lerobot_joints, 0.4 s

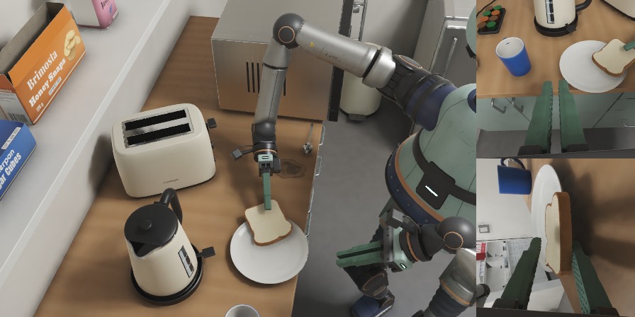R joints -58 127 -4 104 63 51 -75, 428 -258 37, 48 79 -38, -20 -32 -93, 36. L joints 65 42 -57 134 -129 73 41, 434 32 200, 59 -54 -59, -68 -74 0, 7. Torso joints 383. Camera 825 357 1084, -31 -58 -75, -85 53 -6
{"right_j1.pos": -58.3, "right_j2.pos": 127.2, "right_j3.pos": -4.0, "right_j4.pos": 104.5, "right_j5.pos": 62.6, "right_j6.pos": 50.6, "right_j7.pos": -74.7, "right_grip.pos": 46, "left_j1.pos": 64.7, "left_j2.pos": 41.7, "left_j3.pos": -57.0, "left_j4.pos": 134.4, "left_j5.pos": -129.0, "left_j6.pos": 73.2, "left_j7.pos": 41.5, "left_grip.pos": 9, "t1.pos": 383.4}

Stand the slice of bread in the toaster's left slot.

{"right_j1.pos": -58.2, "right_j2.pos": 127.1, "right_j3.pos": -4.1, "right_j4.pos": 104.5, "right_j5.pos": 62.6, "right_j6.pos": 50.5, "right_j7.pos": -74.8, "right_grip.pos": 19, "left_j1.pos": 64.8, "left_j2.pos": 41.7, "left_j3.pos": -57.0, "left_j4.pos": 134.4, "left_j5.pos": -129.0, "left_j6.pos": 73.2, "left_j7.pos": 41.5, "left_grip.pos": 11, "t1.pos": 383.4}
